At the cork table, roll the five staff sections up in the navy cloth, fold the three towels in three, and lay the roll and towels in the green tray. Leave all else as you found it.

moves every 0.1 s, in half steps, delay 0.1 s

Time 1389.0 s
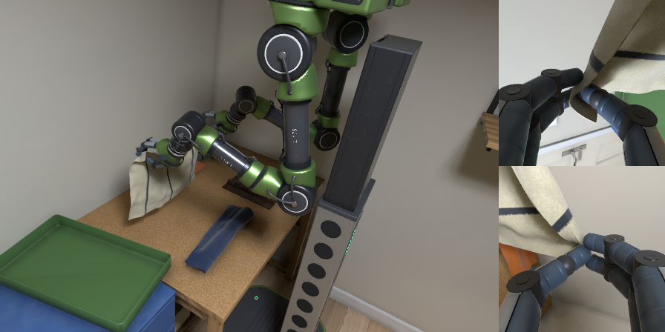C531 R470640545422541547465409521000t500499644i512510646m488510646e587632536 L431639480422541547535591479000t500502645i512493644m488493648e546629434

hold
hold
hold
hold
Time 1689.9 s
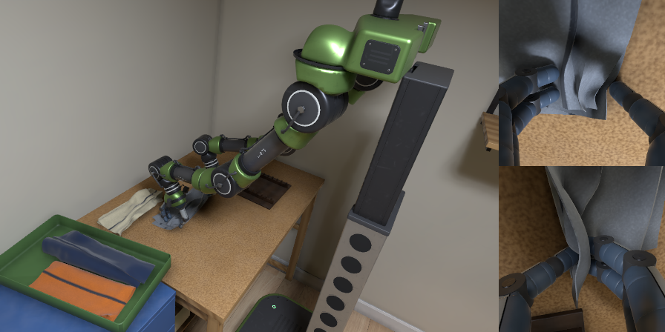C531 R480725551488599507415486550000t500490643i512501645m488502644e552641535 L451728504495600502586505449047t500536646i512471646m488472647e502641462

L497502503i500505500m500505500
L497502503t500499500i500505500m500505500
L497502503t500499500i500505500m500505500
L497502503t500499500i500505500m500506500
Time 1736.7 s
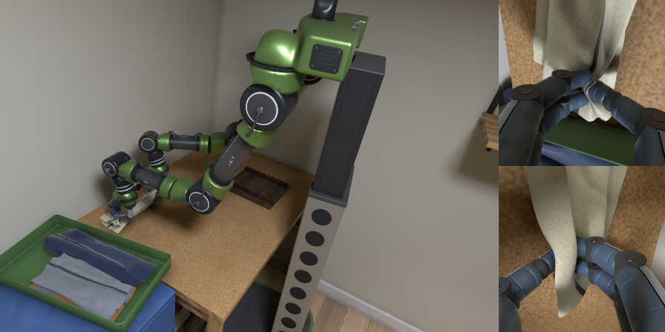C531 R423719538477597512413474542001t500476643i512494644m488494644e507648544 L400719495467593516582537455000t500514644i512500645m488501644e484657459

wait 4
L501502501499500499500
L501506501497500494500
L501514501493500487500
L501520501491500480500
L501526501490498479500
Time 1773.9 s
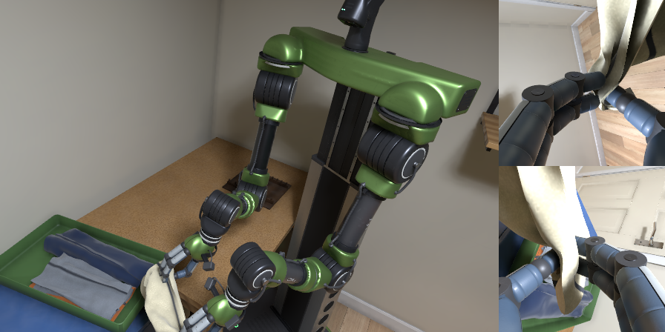C531 R462678397426554461452416475001t500476643i512494644m488494644e521674486 L481678353426555461549584526000t500527643i512512641m488511641e576676411

R459494516503490497500 L475494523503492497500
R444494520503488497500 L465494530504488499500
R435494523503486497500 L461492534504486499500
R431494524501484499500 L458492537504486501500
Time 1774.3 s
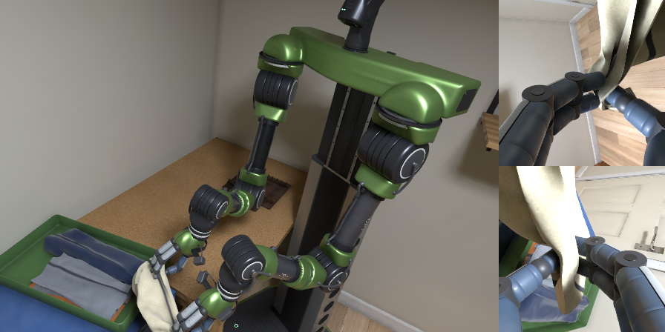C531 R453678400430556457452417470001t500476643i512494644m488494644e518673486 L475678357429557458548582531000t500527643i512512641m488511641e572675411

R431492524501484499500 L456494538504488501500
R431492524503486500500 L455494540503488503500
R429492523503486500500 L454492538503486503500
R429494523503486500500 L454494538504486501500
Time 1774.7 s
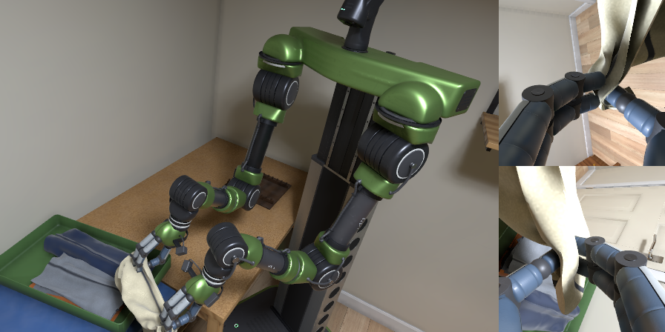C531 R443677403434557452454418465001t500476643i512494644m488494644e514673487 L469677362432557454545582535000t500527643i512512641m488511641e568674411

R429494523503486500500 L454494538507486501500
R431494522503486500500 L455494540507488501500
R431494522504486499500 L454494541506488500500
R431496522504486499500 L452494540507488499500
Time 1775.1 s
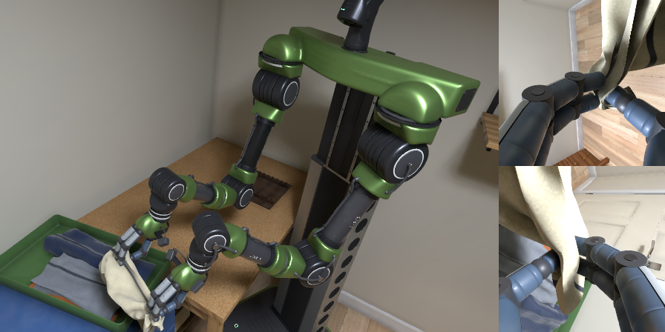C531 R429676407439559447457419459001t500476643i512494644m488494644e506671486 L459676370436558450541581542000t500527643i512512640m488511641e560672412

R431494522507486499500 L452496540507486499500
R429496523507486499500 L452496540508486497500
R429496520508486497500 L451496541508486497500
R429496520507484496500 L451496541510486496500
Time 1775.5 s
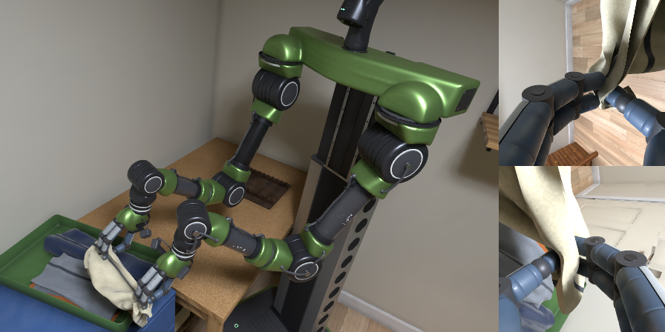C531 R418676410444561445460421454001t500476643i512494643m488494644e500668484 L452676375441561448538579548000t500527643i512512640m488511641e553669413

R429496520507484496500 L449496543508486494500
R429496520507484496500 L449498543508486494500
R429496520508486494500 L449496543507486493500
R431496519510486493500 L449498543508486491500
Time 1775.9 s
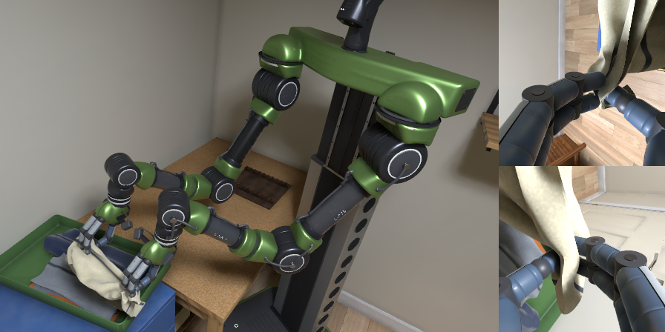C531 R406676413451565442462424447000t500476643i512494643m488494644e490664483 L443676383447566446536575555000t500527643i512512640m488511641e544664414

R431496519510484493500 L448496544510486490500
R431496519511484491500 L446496543510486487500
R429496517511484489500 L445496544508486486500
R429496517511484489500 L446496546507486487500
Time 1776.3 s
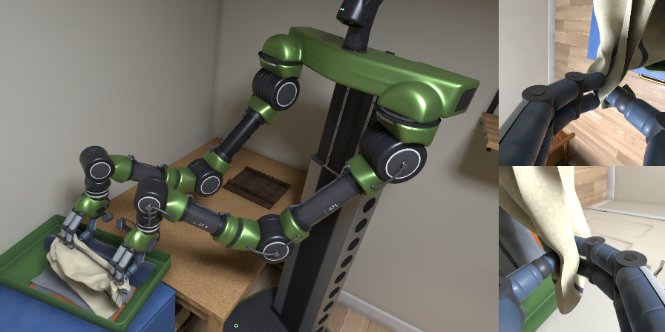C531 R393676416460571442464430439000t500476643i512494643m488494644e479656481 L433676390457572445536569562000t500527643i512512640m488511641e533657416

R429496517510484490500 L446496546508486491500
R431496519508484494500 L446496546507486496500
R432494517507486496500 L448496544507486496500
R438496514507486496500 L452496543506486497500
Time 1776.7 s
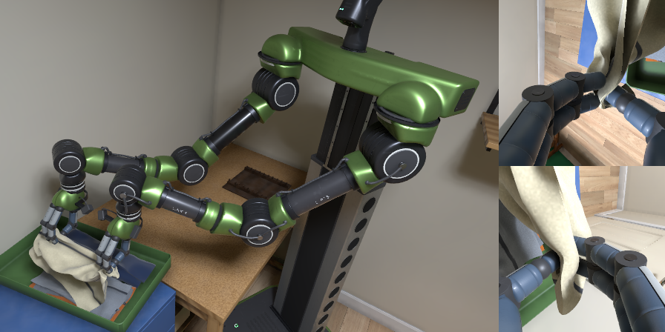C531 R381676419470576443466435432000t500476643i512494643m488494644e467644479 L424676398466576445534565568000t500527643i512512640m488511641e522646419

R445496513506488497500 L458496537506488497500
R459496510504490499500 L468498527504490499500
R476496507 L479498518
R490496504 L492498511503498500500
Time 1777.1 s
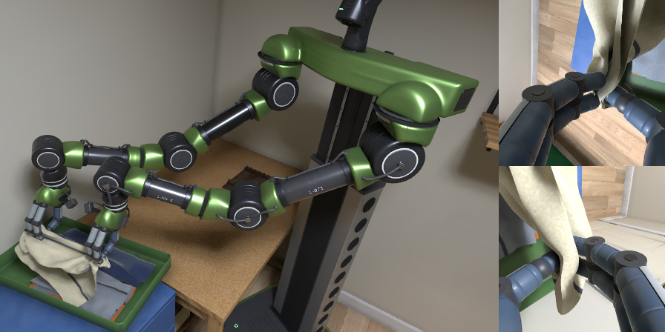C531 R371676421476579443470438427000t500476643i512494643m488494644e458632478 L416676404472578444530562572000t500527643i512512640m488511641e513635422

R499496501500500500500
L503496500
hold
hold
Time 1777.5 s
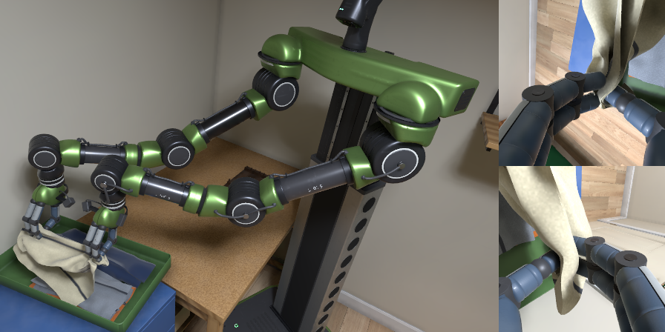C531 R370676422476579443470438427000t500476643i512494643m488494644e456629478 L415676405472579445530562573000t500527643i512512640m488511641e512632423

hold
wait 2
R507496499 L507498499
R506496497
R506496497 L506498497
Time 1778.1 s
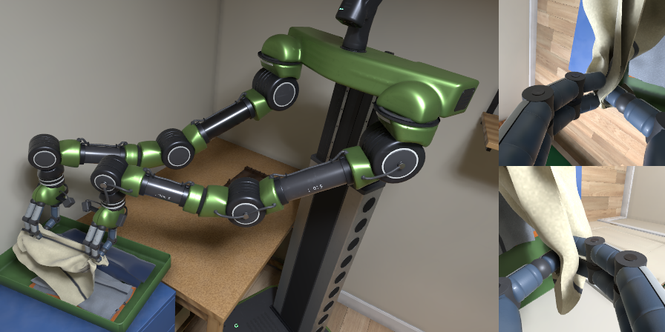C531 R370676422476579443470438427000t500476643i512494643m488494644e456629478 L415676405472579445530562573000t500527643i512512640m488511641e512632423

hold
hold
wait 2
R504502501 L506500500
R504514501e494506497 L506514500e496510499
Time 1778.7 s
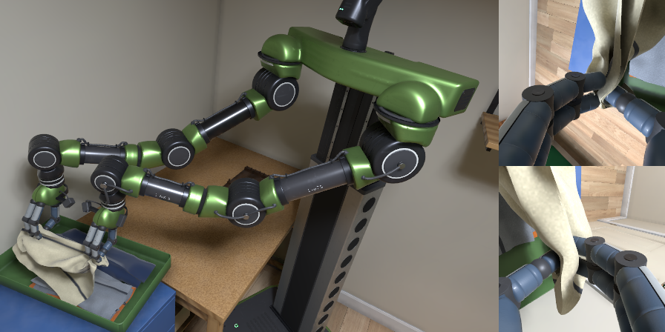C531 R370675421476579443470438427000t500476643i512494643m488494644e456629478 L415676404472579445530562573000t500527643i512512640m488511641e512632422

R504530501e494522497 L506532500e496526499
R504542499e494534497 L504544499e496538499
R503542500e494538497 L501542499e496542499
R504530499e494528497 L501530499e496530499
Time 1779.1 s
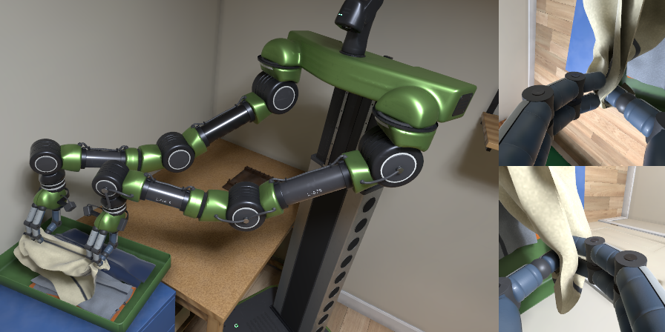C531 R370680421476579443470438427000t500476643i512494643m488494644e456633478 L415680404472579445530562573000t500527643i512512640m488511641e512637422

hold
hold
hold
R504498501
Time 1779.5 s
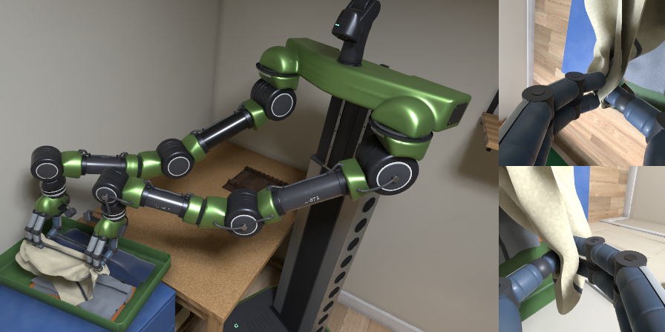C531 R370684421476579443470438427000t500476643i512494643m488494644e456638478 L415684404472579445530562573000t500527643i512512640m488511641e512641422

hold
hold
hold
hold
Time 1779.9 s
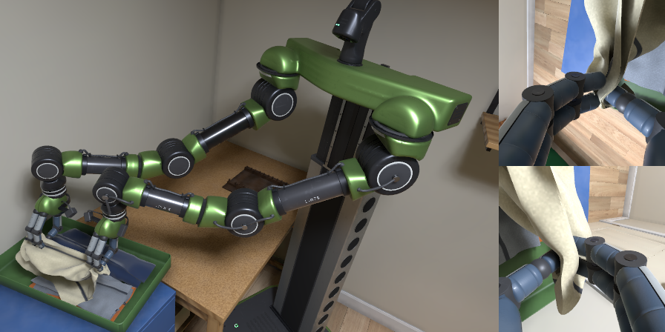C531 R370684421476579443470438427000t500476643i512494643m488494644e456638478 L415684404472579445530562573000t500527643i512512640m488511641e512641422

hold
L506498500
hold
R504498499 L504498499
R503498494 L503498494
R500498489497498500500 L500498489499500501500
R497498477494498503500 L497498477496500501500
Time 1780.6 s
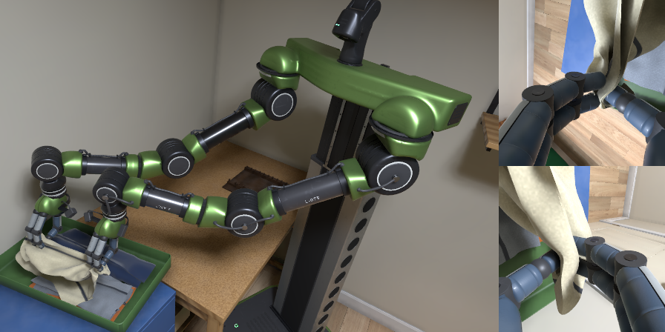C531 R370684421476579443470438427000t500476643i512494643m488494644e456638478 L415684404472579445530562573000t500527643i512512640m488511641e512641422

R493498470492498503500 L493498470494500503500
R491496463490500504500 L491496466494500503500
R491496466490500504500 L493498468494500503500
R496498473493500504500 L497498475
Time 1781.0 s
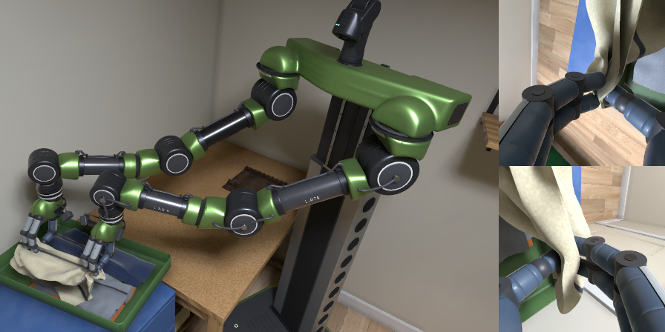C531 R368684416476575439471434430000t500476643i512494643m488494644e455633476 L413684399471577443529564571000t500527643i512512640m488511641e511639420

R499496484 L500498483
R503498492
R503496497499500501500
hold
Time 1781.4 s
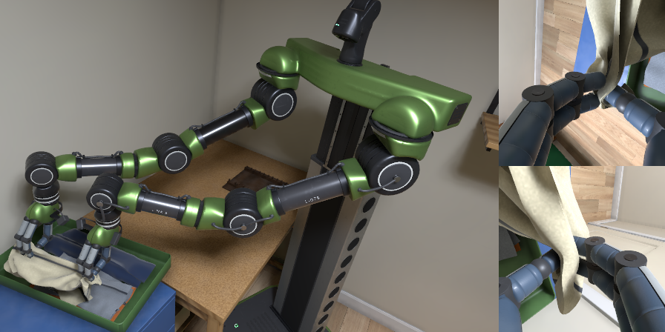C531 R367684413475574437472432432000t500476643i512494643m488494644e454632475 L413684396471576441529565570000t500527643i512512640m488511641e511639420

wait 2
R506498500 L504498499
R506504500e496498499 L504504499e496500499
R506520500e496514499 L504520499e496514499
R507536501e496530499 L504536499e496532499
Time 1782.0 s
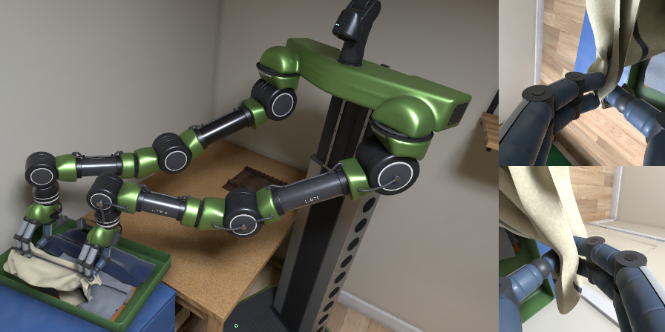C531 R367684413475573437473432432000t500476643i512494643m488494644e454632475 L412684396471576441529565570000t500527643i512512640m488511641e511639420

R504548501e496538499 L503548500e496542499
R504546501e496540499 L503546500e496544499
R504534501e496528499 L503534500e496532499
hold
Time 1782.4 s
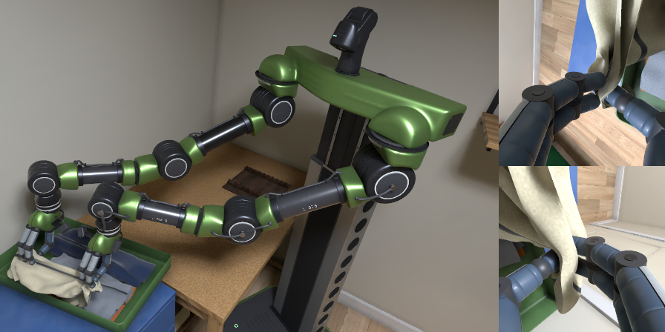C531 R367692413475573437472432432000t500476643i512494643m488494644e454639475 L412692396471576441529565570000t500527643i512512640m488511641e510646420

hold
R506496500 L506498500
hold
hold
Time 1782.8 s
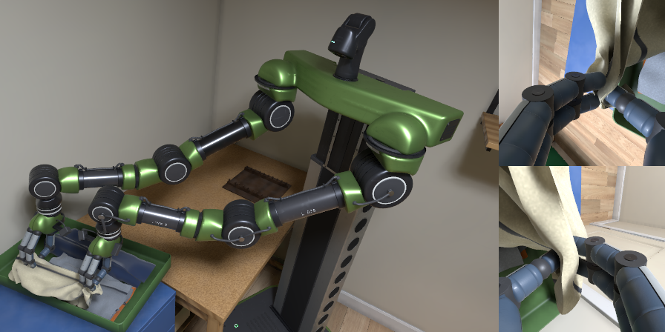C531 R367694413475573437473432432000t500476643i512494643m488494644e454642475 L412694396471576441529565570000t500527643i512512640m488511641e510649420

hold
hold
hold
R504494501 L504494499499500501500
R503490500499500501500 L506490497
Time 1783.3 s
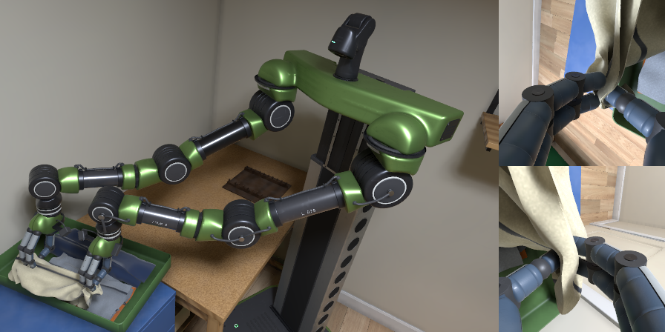C531 R367694413475573437473432432000t500476643i512494643m488494644e454642475 L412694396471576441529565570000t500527643i512512640m488511641e510649420

R500482497496500501500 L506484494497500503500
R500478494494500503500 L506478491496498501500
R497476492494500503500 L504478487496498501500
R496480487493500504500 L504480484494500503500
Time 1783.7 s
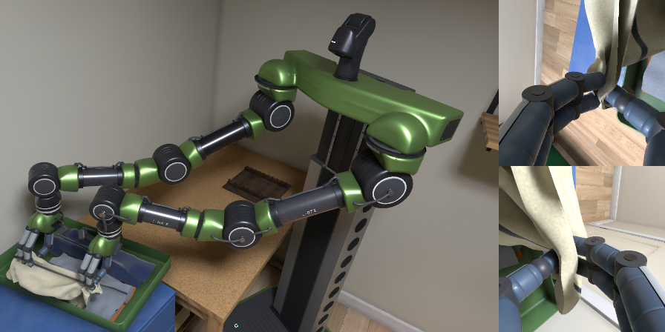C531 R366692412474572435473430434000t500476643i512494643m488494644e454642475 L413692395470574440528567569000t500527643i512512640m488511641e511649420

R494486483490500504500 L503486480494500503500
R494492477486500506500 L500494477492500503500
R493494473484500507500 L497498475492500503500
R493498473486500506500 L496500473492500503500
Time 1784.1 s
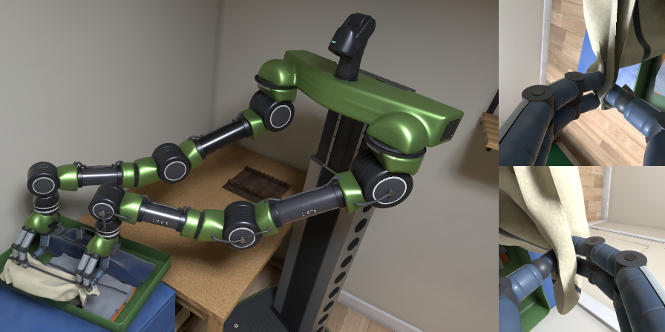C531 R365690408472567431475426438000t500476643i512494643m488494644e454641475 L412690392469571437526570567000t500527643i512512641m488511641e511649419

R494500477489500506500 L497502477492500503500
R497502483490500504500 L500504483
R501510490493500504500 L503512489
R501516496 L504518493
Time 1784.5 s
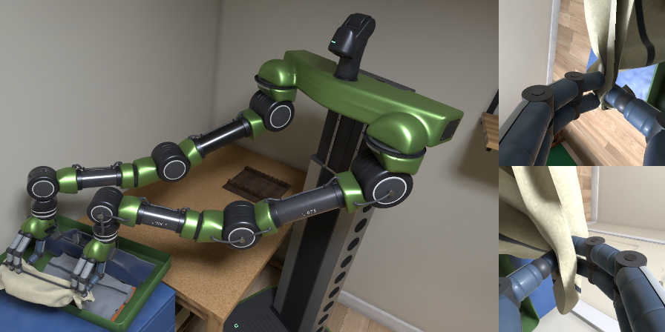C531 R363691404471561426477421444000t500476643i512494643m488494644e454640474 L410690388468568434525573563000t500527643i512512641m488511641e510649418

R504518499 L504518496
R503514500 L506514497
L506508497
hold
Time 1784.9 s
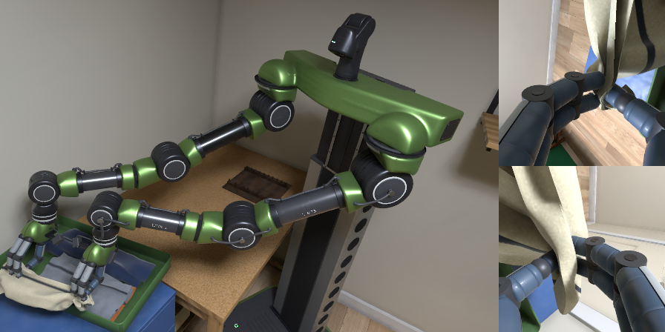C531 R363694404471560426477420444000t500476643i512494643m488494644e453639474 L410693388468568434525573563000t500527643i512512641m488511641e511649418

hold
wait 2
R506494506 L507498504
R507492510503500500500 L509494508
R510486518506500500500 L513490515501500499500
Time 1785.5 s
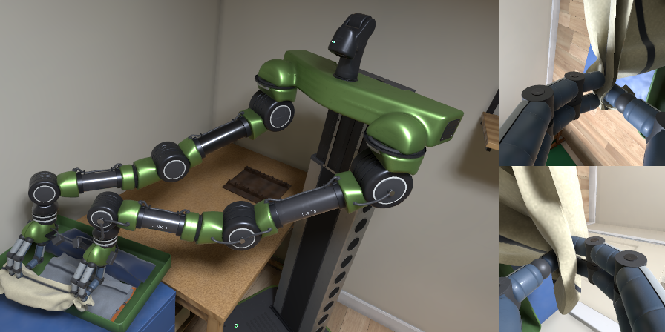C531 R363694404470560426477420444000t500476643i512494643m488494644e453639474 L410693388468568434525573563000t500527643i512512641m488511641e511649418

R513482527507500499500 L514484523504500499500
R516478535508500497500 L517480531506500497500
R516474541511500497500 L517478537506502497500
R517474542513500496500 L519476541506502497500
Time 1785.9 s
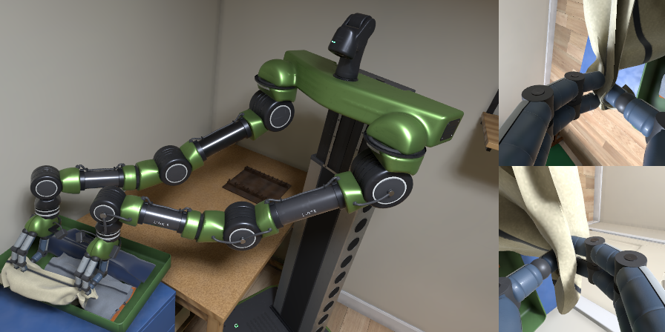C531 R365691408471564429476423441000t500476643i512494643m488494644e455644476 L412691392469570436525572565000t500527643i512512641m488511641e511650419

R516472544513500496500 L520476540507500496500
R516476541513500496500 L519478535
R514476537510500496500 L516480532506500497500
R510482527508500497500 L513484524504500499500
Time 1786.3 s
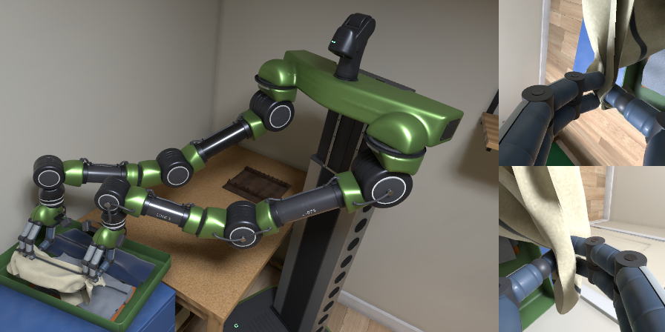C531 R367687415473569433474428436000t500476643i512494643m488494644e456647478 L414687399470572438527569567000t500527643i512512641m488511641e512651422

R507488518 L510488516
R506494511
L506496503
R503496503
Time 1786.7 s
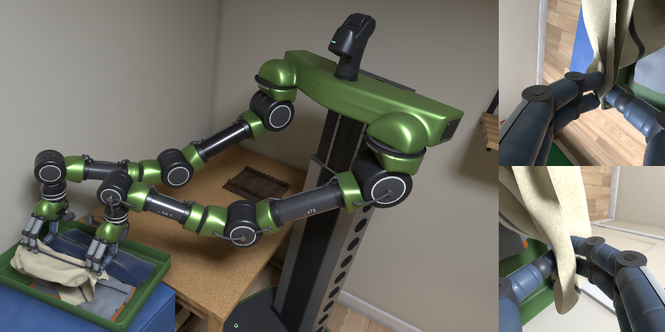C531 R368686418474571435473430434000t500476643i512494643m488494644e456648479 L415685402470574439527568568000t500527643i512512641m488511641e512652423

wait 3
L504496499
R501488501e494480497 L504488499e497484497
R501472501e494464497 L504472499e497468497
R503452503e494446497 L504454499e497450497
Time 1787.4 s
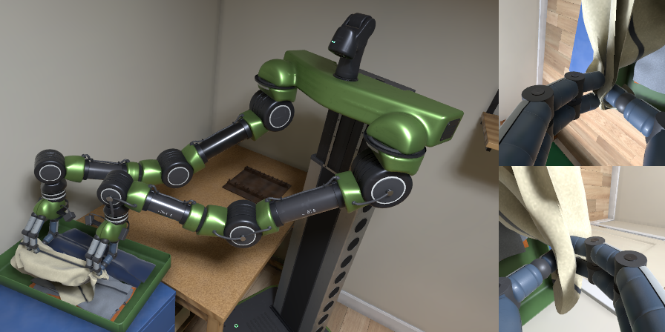C531 R368685418474572435473430434000t500476643i512494643m488494644e456648479 L415685402470574439527568569000t500527643i512512641m488511641e512651423

R504438501e494436497 L504438499e496440496
R504430501e494432497 L504432499e494436497
R504432501e494432497 L504432499e494436497
R501436501e494434497 L504438499e496436496
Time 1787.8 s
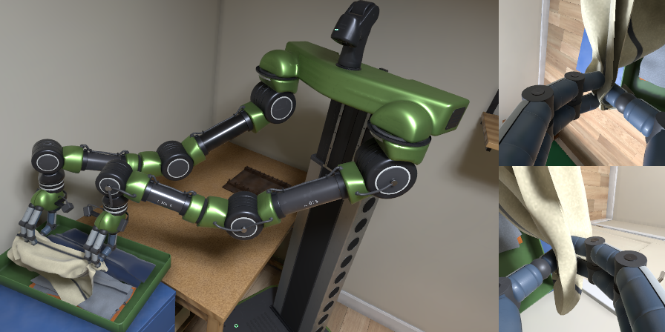C531 R368674418474572435473430434000t500476643i512494643m488494644e456637479 L415674402470574439527568569000t500526643i512512641m488511641e512640423

R501442501e494434497 L504442499e496438496
R501448501e496436499 L504448499e497440497
R504458501e497442497 L506458497e499446496
R504476501
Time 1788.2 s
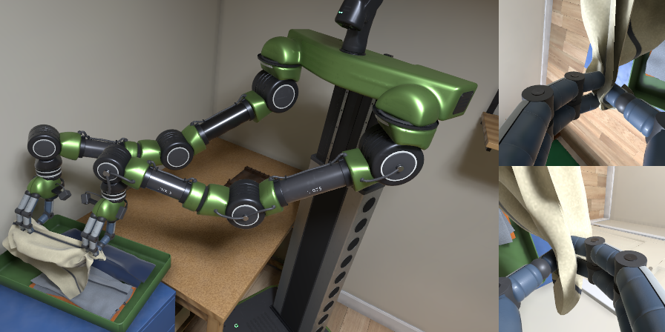C531 R368666418474572435473430434000t500476643i512494643m488494644e456629479 L415666402470574439527568569000t500526643i512512641m488511641e512633423

hold
L504498499
hold
hold
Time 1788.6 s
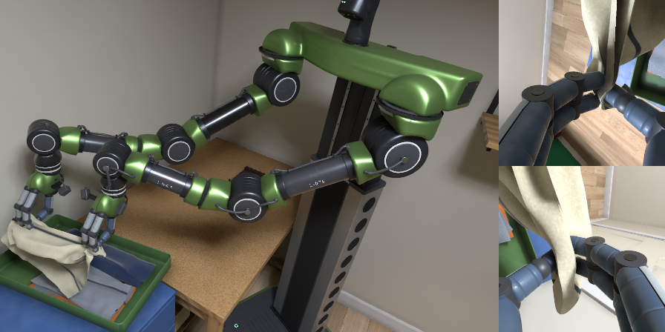C531 R369663418474572435473430434000t500476643i512494643m488494644e456626479 L415663402470574439527568569000t500527643i512512641m488511641e512629423

hold
hold
hold
hold
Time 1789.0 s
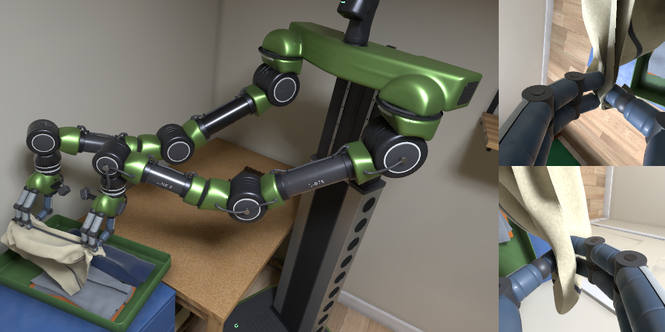C531 R368663418474572435473430434000t500476643i512494643m488494644e456626479 L415663402470574439527568569000t500526643i512512641m488511641e512629423

hold
hold
hold
hold
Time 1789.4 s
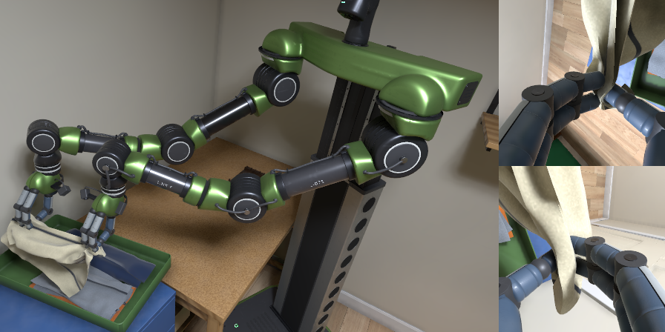C531 R368663418474572435473430434000t500476643i512494643m488494644e456626479 L415663402470574439527568569000t500527643i512512641m488511641e512629423

hold
hold
R501494501 L504496499
R501484501e494476497 L504486499e497482497
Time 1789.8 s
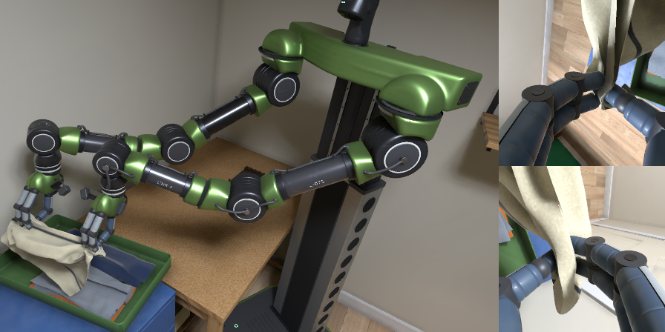C531 R368663418474572435473430434000t500476643i512494643m488494644e456626479 L415663402470574439527568569000t500527643i512512641m488511641e512629423

R501468501e494460497 L504470499e497466497
R504452501e494444497 L504450499e496448496
R504436501e494436497 L506436497e494438497
R504432501e494432497 L506432497e494436497
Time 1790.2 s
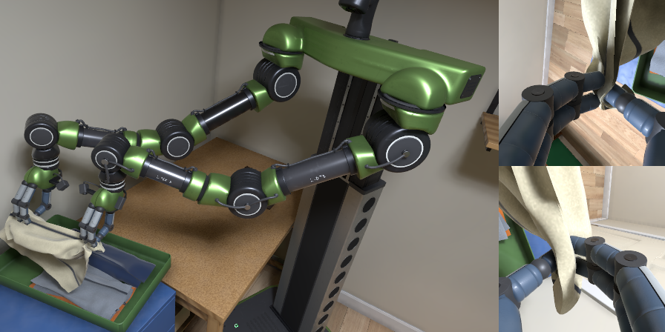C531 R368656418474572435473430434000t500476643i512494643m488494644e456619479 L415656402470574439527568569000t500527643i512512641m488511641e512623423

R504434501e494432497 L506436497e494436497
R503438500e494432497 L504438499e494436497
R501440501e494434497 L504440499e494438497
R501444501e494436497 L504444499e497440497
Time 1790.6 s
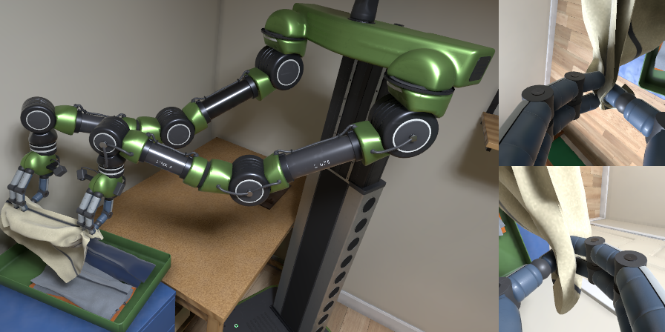C531 R368646418474572435473430434000t500476643i512494643m488494644e456612479 L415646402470574439527568569000t500526643i512512641m488511641e512615423

R503450503e496438499 L506450500e497442497
R504460501e497442497 L506460500e499446496
R504474501
L506490497
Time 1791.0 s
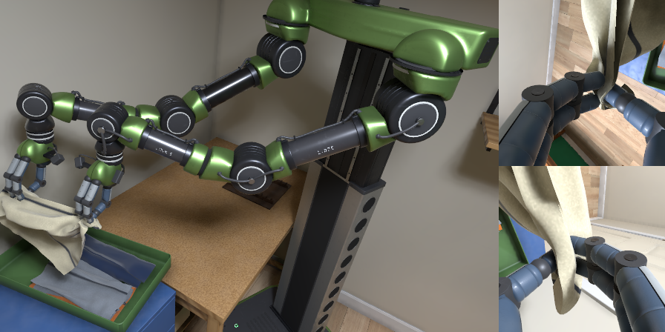C531 R368638418474572435473430434000t500476643i512494643m488494644e456602479 L415638402470574439527568569000t500527643i512512641m488511641e512606423

hold
hold
hold
hold
